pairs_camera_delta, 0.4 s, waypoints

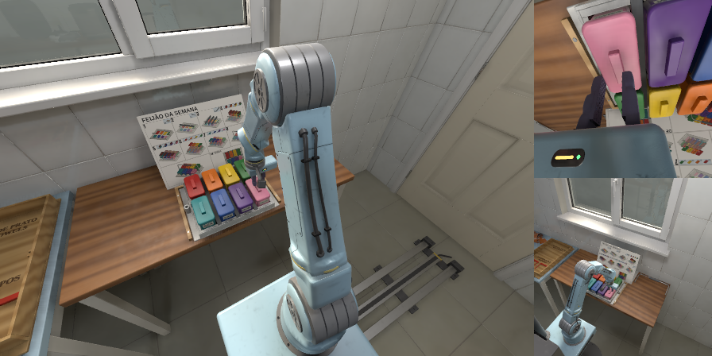R -41 14 754, -1 70 72, -88 33 -33, 23. Base. Camera 660, 0 -69 -72

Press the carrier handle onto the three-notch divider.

position x=+0 y=+0 z=+0 | base forward=+0 left=-25 turn_left=+0.0
